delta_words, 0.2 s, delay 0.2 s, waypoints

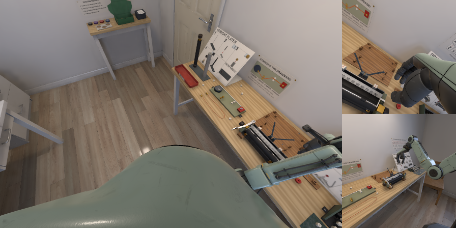R 612 588 185, 0 100 0, 91 1 42, 32, tips 19 31 149, 31 82 150, 8 82 150, -13 48 80. Base. Camera 801, 0 84 54, 100 0 0

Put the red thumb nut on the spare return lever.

R right 42 down 21 near 52 ccw 15t500500500i499500500m500500500r500500500 B500500500
